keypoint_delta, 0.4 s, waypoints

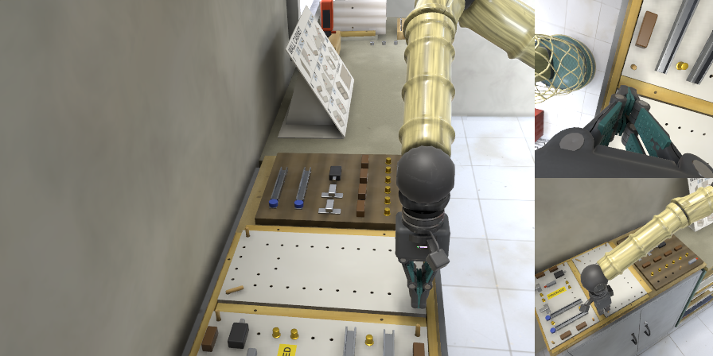R 196 697 742, 0 100 0, -98 1 18, 0. Base. Camera 777, -4 52 85, 100 9 0

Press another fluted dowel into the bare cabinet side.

R500516500499501501499501501 B500500500
